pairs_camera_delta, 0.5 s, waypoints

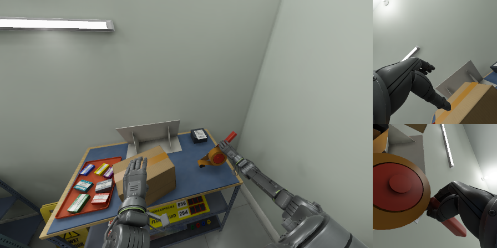R 229 135 803, -8 -38 92, -79 -54 -29, 16, tips 13 24 105, 16 53 105, 4 53 106, -10 52 100, -23 51 92. L -143 172 438, -14 13 98, 12 99 -11, 81, tips 13 10 103, 18 -88 105, 3 -90 105, -11 -90 102, -24 -88 86. Base. Head -27 33. Camera 1593, 0 -84 -55

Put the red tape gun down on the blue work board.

R: position x=+23 y=+63 z=+27 rotation rx=-35.7 ry=+20.9 rz=+12.6 grip=-15 thumb thumb_x=+1 thumb_y=+35 thumb_z=-17 index index_x=+0 index_y=-18 index_z=-8 middle middle_x=+0 middle_y=-7 middle_z=-3 ring ring_x=+1 ring_y=-5 ring_z=-2 little little_x=+0 little_y=-2 little_z=-1 | L: position x=-1 y=+0 z=+0 rotation rx=+0.0 ry=+0.0 rz=-0.1 thumb thumb_x=+0 thumb_y=+0 thumb_z=+0 index index_x=+0 index_y=-2 index_z=-1 middle middle_x=+0 middle_y=+1 middle_z=+0 ring ring_x=+0 ring_y=+0 ring_z=+0 little little_x=+0 little_y=+0 little_z=+0 | base forward=+0 left=+0 turn_left=+0.0
